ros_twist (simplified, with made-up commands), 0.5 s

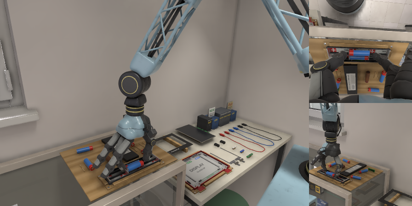R 583 138 50, 0 4 -100, 13 99 4, 75, tips 0 -52 176, 30 126 156, 0 46 179, -30 126 156. Camera 106 544 465, 65 -69 -31, -73 -69 1

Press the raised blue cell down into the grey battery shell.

twist: {linear: {x: 0.007, y: 0.080, z: 0.030}, angular: {x: 0.07, y: -0.02, z: 0.00}}
gripper: {position: 0.077}
thumb: {thumb_x: 0.000, thumb_y: 0.004, thumb_z: 0.000}
index: {index_x: 0.000, index_y: -0.002, index_z: 0.002}
middle: {middle_x: 0.000, middle_y: -0.001, middle_z: -0.002}
ring: {ring_x: 0.000, ring_y: -0.002, ring_z: 0.002}
